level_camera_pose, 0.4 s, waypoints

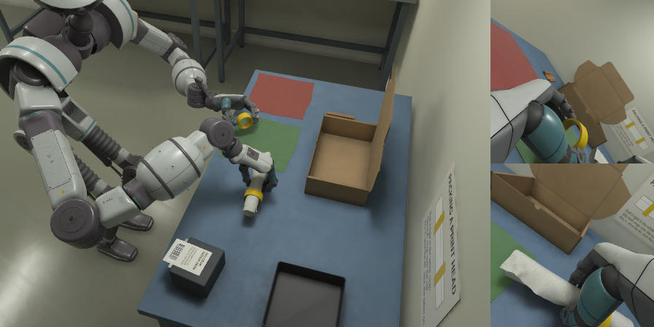R 38 1036 867, 3 100 -1, 97 -3 -22, 31, tips 21 28 154, 29 80 155, 6 80 155. L -7 1017 1161, 36 0 -93, -93 -1 -36, 50, tips 21 -19 153, 30 -90 154, 6 -90 154. Base. Camera 1939, 0 74 68, 100 0 0
R510759467503600499597497478031t500500500i500500500m500500500 L498754540536500407407499464050t500500500i500500500m500500500 B500500500

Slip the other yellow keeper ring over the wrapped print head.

R513758473503600499600497494017t502525494i500484495m500491496 L499755539536500407407499464036t501487499i500508499m500505499
